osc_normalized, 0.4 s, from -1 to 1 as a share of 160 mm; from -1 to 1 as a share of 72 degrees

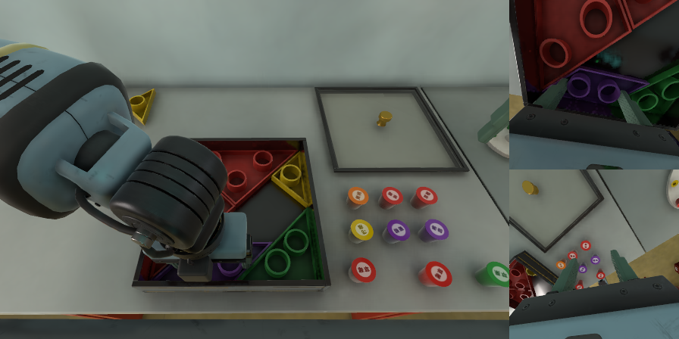R 427 -348 179, 0 1 -100, -43 -90 0, 60. L 311 65 36, 0 0 -100, 0 -100 0, 93. Base. Head 0 55. Camera 211 0 418, 58 0 -82, 0 -100 0

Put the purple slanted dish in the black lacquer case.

[0.000, 0.000, 0.000, 0.000, 0.000, 0.000, -0.09, 0.001, -0.002, -0.005, 0.000, 0.006, 0.006, -0.96, 0.000, 0.000, 0.000, 0.000, 0.000]
